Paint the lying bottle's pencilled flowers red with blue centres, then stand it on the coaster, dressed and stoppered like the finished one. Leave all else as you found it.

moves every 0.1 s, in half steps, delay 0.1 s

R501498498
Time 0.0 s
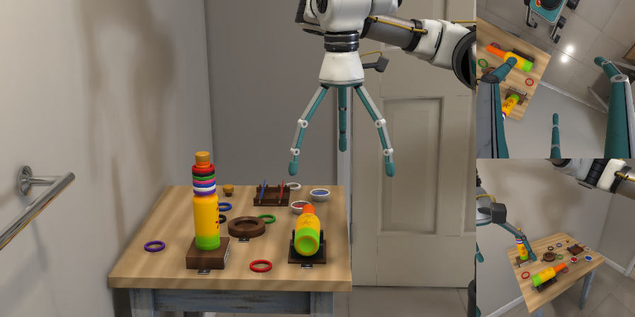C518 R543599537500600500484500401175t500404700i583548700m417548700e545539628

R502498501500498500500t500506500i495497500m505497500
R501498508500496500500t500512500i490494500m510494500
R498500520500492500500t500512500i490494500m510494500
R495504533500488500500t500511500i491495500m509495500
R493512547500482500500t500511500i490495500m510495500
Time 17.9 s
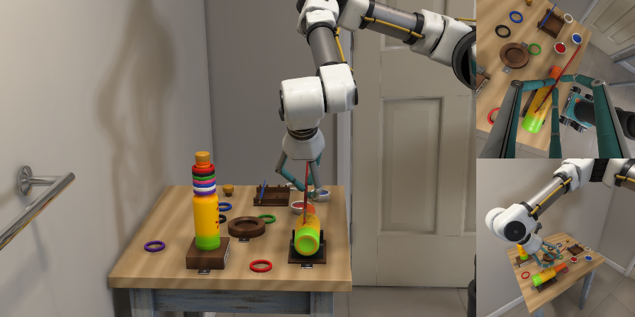C518 R531631594507581558599500488015t500494699i516508699m484508699e547533632

R506492511
R506494511
hold
hold
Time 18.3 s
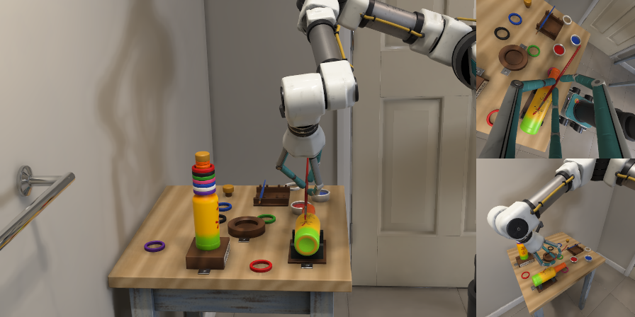C518 R532630595507581558599500488015t500494699i516508699m484508699e547532634

hold
hold
hold
hold
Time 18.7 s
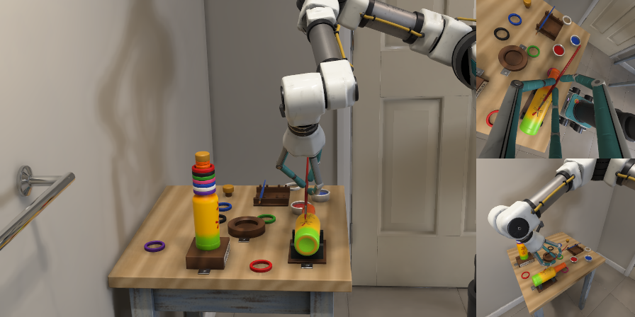C518 R532630596507581558599500488015t500494699i516508699m484508699e547532634

R505498491
R509498484e500500484
R513500479e502498480
R513502479
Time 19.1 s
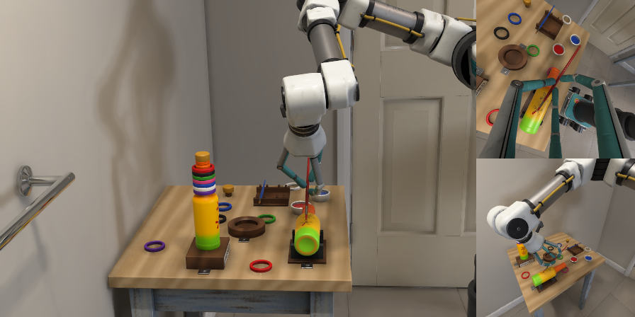C518 R532630595507581558599500488015t500494699i516508699m484508699e547532634

R508506485
R505510491
R501508496
R500504500
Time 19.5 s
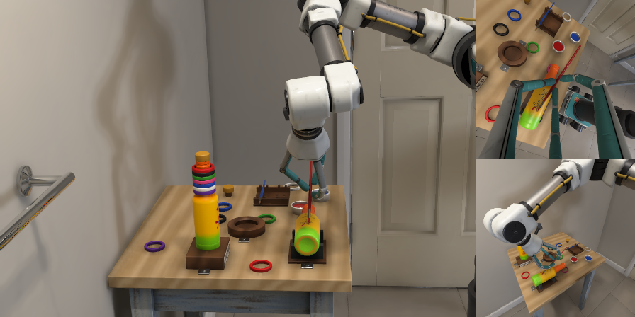C518 R533631592507581558599500488015t500494699i516508699m484508699e547532631

R499496502
R499492504
R500494503
R502500501
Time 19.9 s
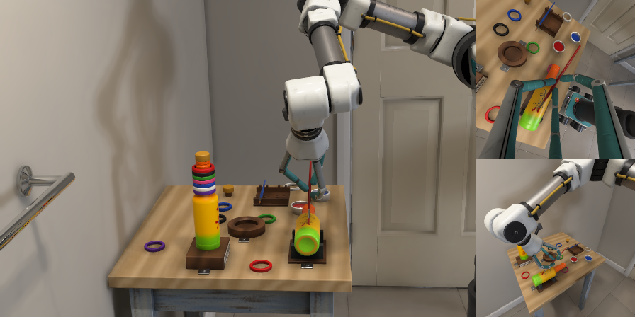C518 R533631593507581558599500488015t500494699i516508699m484508699e547532631

R500502500
R500502500
R499496502
R499492504
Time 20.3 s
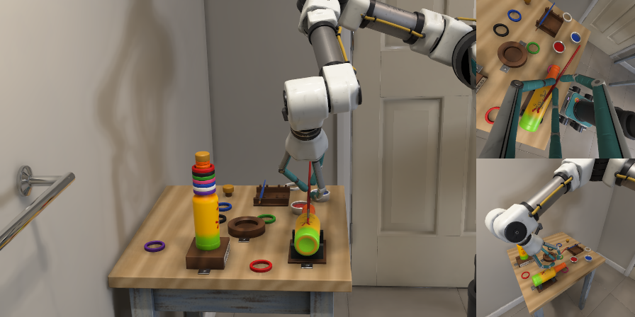C518 R533631593507581558599500488015t500494699i516508699m484508699e547532632

R500494503
R502500501
R501504498
R500502500
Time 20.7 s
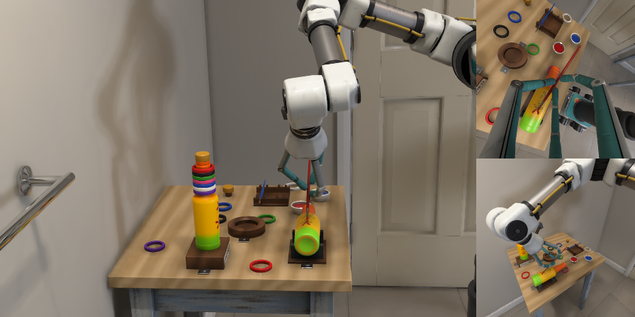C518 R532631594507581558599500488015t500494699i516508699m484508699e547532632

R500496500
R502490501
R512492505
R522496509
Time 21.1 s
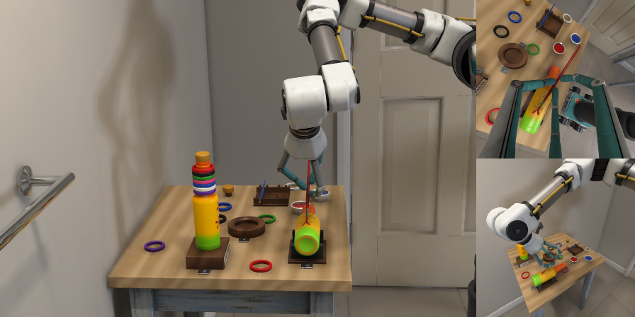C518 R532631594507581558599500488015t500494699i516508699m484508699e547532633

R522504509
R512506505
hold
R498502499
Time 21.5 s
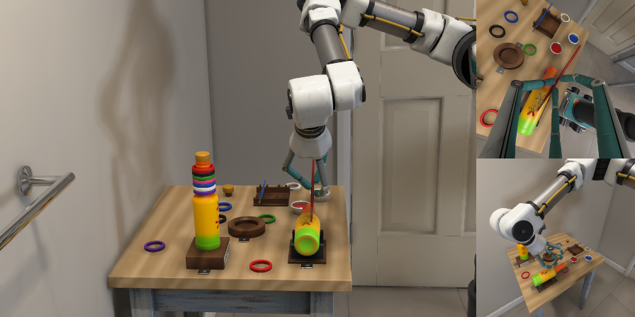C518 R535631596507581558599500488015t500494699i516508699m484508699e547532634

R497496497
R497492497
R497494497
R498500499
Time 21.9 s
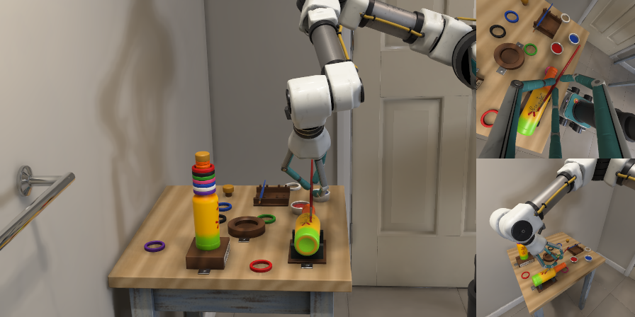C518 R534631596507581558599500488015t500494699i516508699m484508699e547532634

R500502497
R500502497
R498496496
R497492497
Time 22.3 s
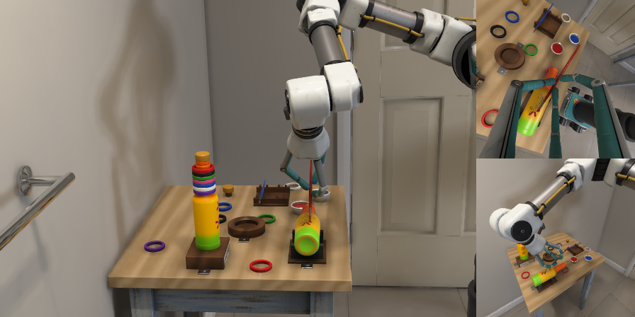C518 R534631596507581558599500488015t500494699i516508699m484508699e547532634

R497494497
R497500497e501498493
Re501498493
hold
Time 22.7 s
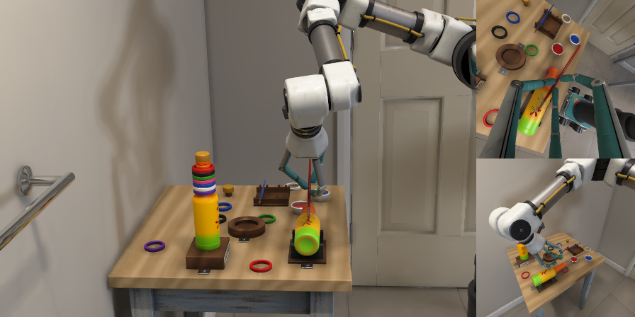C518 R533631596507581558599500488015t500494699i516508699m484508699e547532634

R500494497
R500490497
R500490497
hold
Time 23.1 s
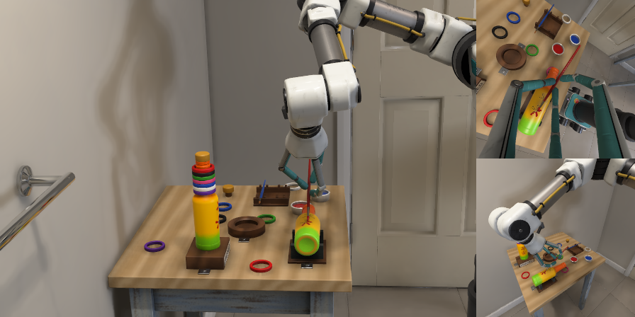C518 R533630595507581558599500488015t500494699i516508699m484508699e547531633

hold
hold
R499498510
R498498520
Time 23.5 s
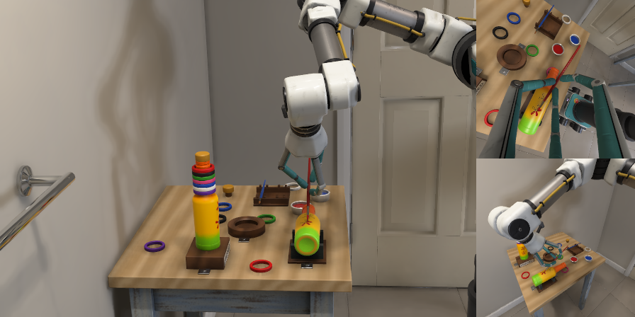C518 R533630595507581558599500488015t500494699i516508699m484508699e547531634

R497502521
R499506513
hold
R501502496
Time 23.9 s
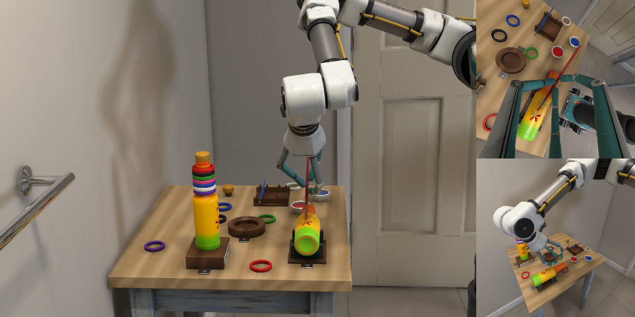C518 R532631599507581558599500488015t500494699i516508699m484508699e547531636

R501496493
R501492490
R501496493
R502500494
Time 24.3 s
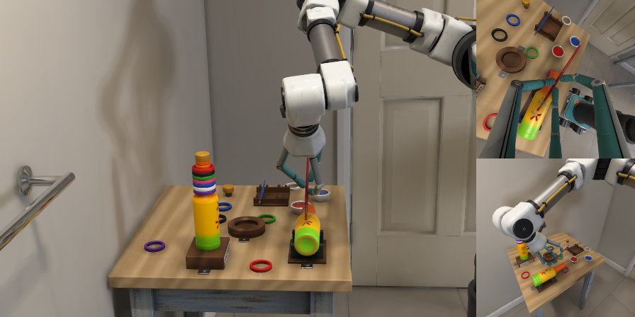C518 R532631598507581558599500488015t500494699i516508699m484508699e547531636

R503504497
R501502496
R501496493
R499492492
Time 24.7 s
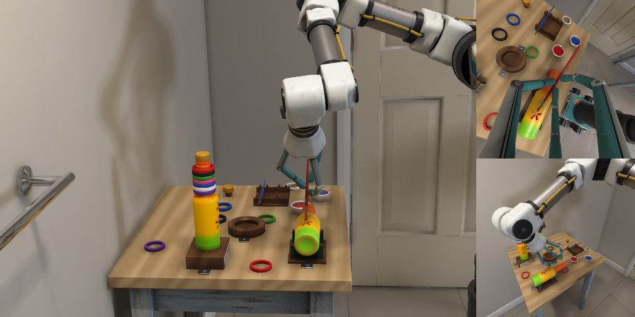C518 R532631597507581558599500488015t500494699i516508699m484508699e547532635

R501494493
R501500496
R503504497
R503502497
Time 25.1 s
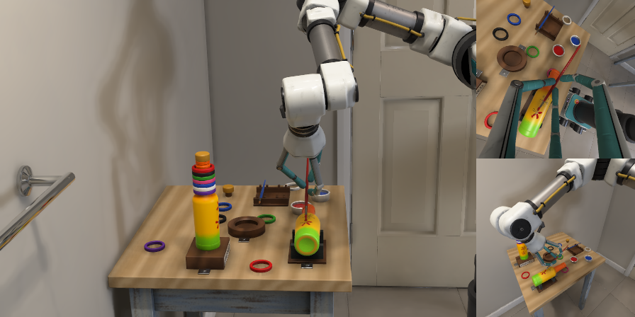C518 R532631597507581558599500488015t500494699i516508699m484508699e547532635

R501496496
R498492496
R489494498
R479502500
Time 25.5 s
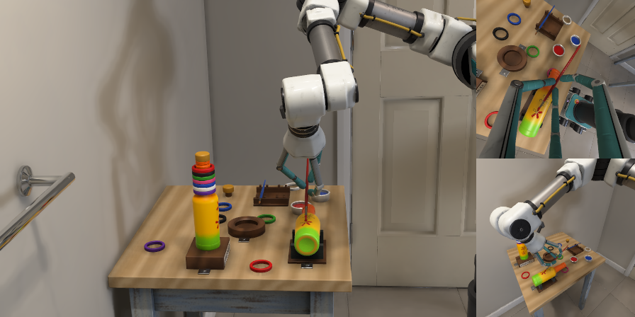C518 R532630596507581558599500488015t500494699i516508699m484508699e547532635

R483508501
R493510499
hold
hold
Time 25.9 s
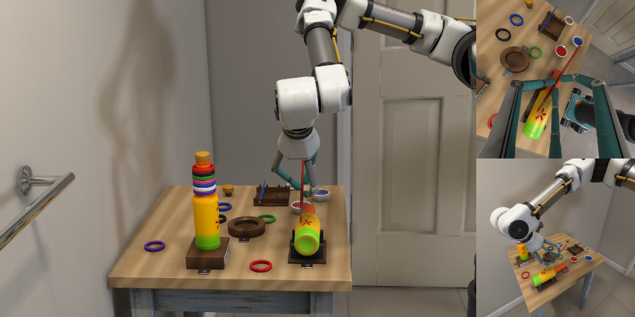C518 R529632597507581558599500488015t500494699i516508699m484508699e547533635

R504494495
R504490495
R504492495
R505500497
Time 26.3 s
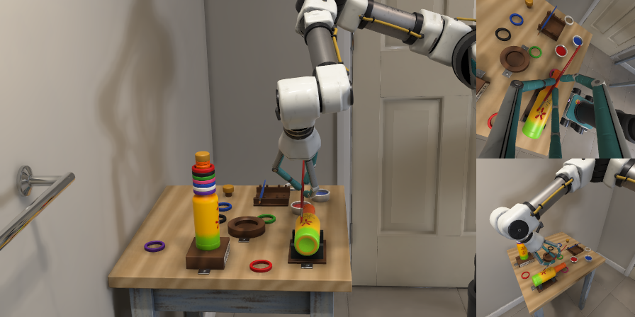C518 R530631596507581558599500488015t500494699i516508699m484508699e547533634

hold
R505502497
R504494495e502494494
R505490494
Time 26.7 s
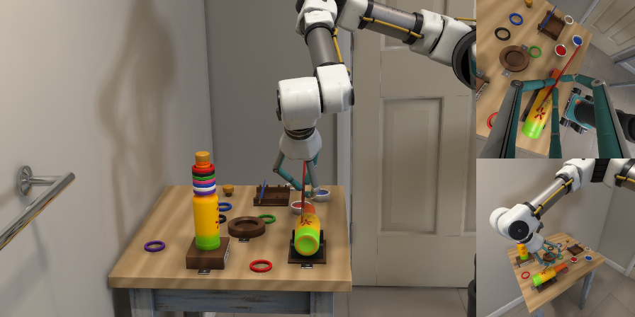C518 R530632596507581558599500488015t500494699i516508699m484508699e547533634

R505492497
R505500497
R505502497
hold
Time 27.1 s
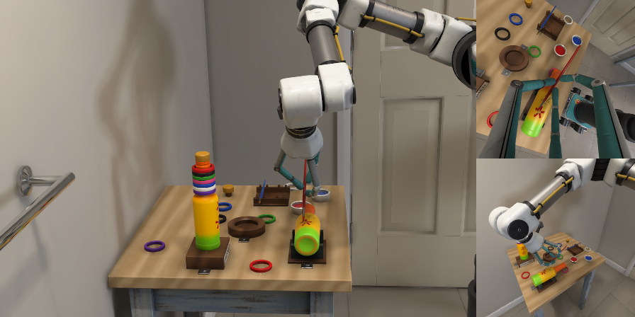C518 R531631596507581558599500488015t500494699i516508699m484508699e547532634

R503494497
R501490496
R495492488
R493496478
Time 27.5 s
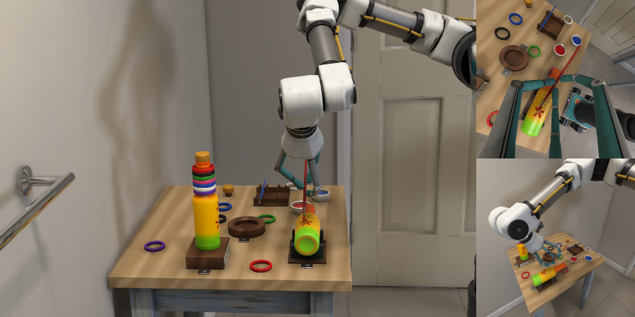C518 R531631596507581558599500488015t500494699i516508699m484508699e547532634

R494504479
R499508486
hold
R504502498
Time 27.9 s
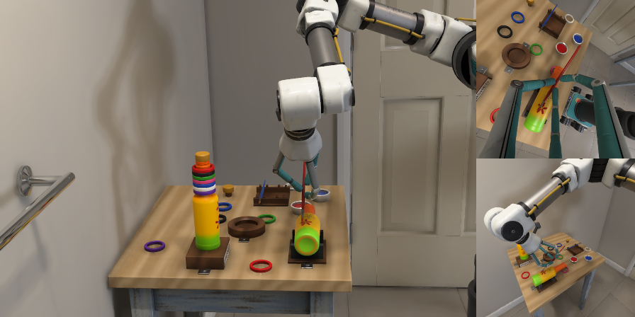C518 R530631593507581558599500488015t500494699i516508699m484508699e547533631

R504494501
R504490501
R503494503
R504500501
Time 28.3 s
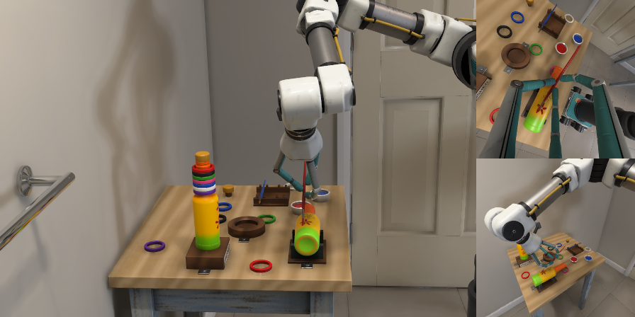C518 R530631593507581558599500488015t500494699i516508699m484508699e547533632

R506504500
hold
R504496501
R503490503
